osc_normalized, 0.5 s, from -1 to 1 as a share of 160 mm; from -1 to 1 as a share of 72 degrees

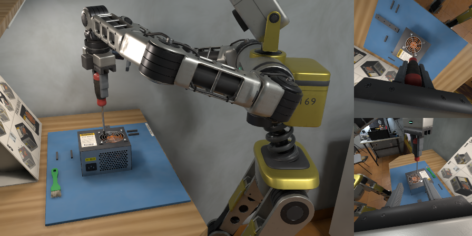R 503 -140 280, -4 88 -47, 98 13 15, 52. L 516 59 258, 1 -9 -100, -62 78 -7, 29. Base. Camera 268 1058 612, 3 -92 -40, -100 -4 2

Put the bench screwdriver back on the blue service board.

[-0.077, 0.003, 0.030, -0.034, 0.105, 0.023, 0.05, -0.113, -0.256, 0.016, -0.259, 0.150, 0.709, 0.66, 0.000, 0.000, 0.000]
